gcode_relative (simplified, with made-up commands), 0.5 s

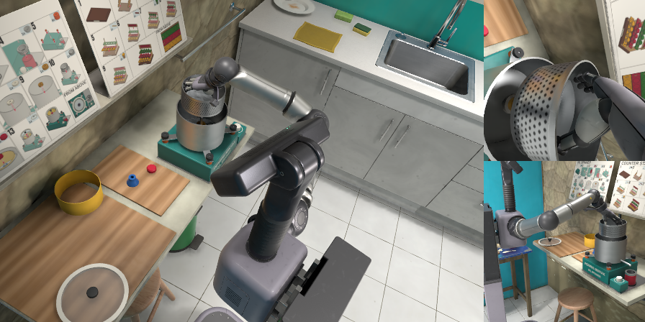R 515 -356 267, -3 -35 -94, 98 19 -10, 81, tips 2 -10 100, 18 111 89, 3 110 92, -11 112 87. Base. Camera -54 388 1020, 31 -60 -74, -79 -60 16

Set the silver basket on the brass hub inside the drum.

G91 G1 X-5.2 Y3.3 Z-4.6 A-1.3 B1.3 C0.0 S80.6
M100 (index) 0.1 -1.1 0.1
M100 (middle) 1.2 0.8 0.5
M100 (ring) 0.1 -0.5 1.3
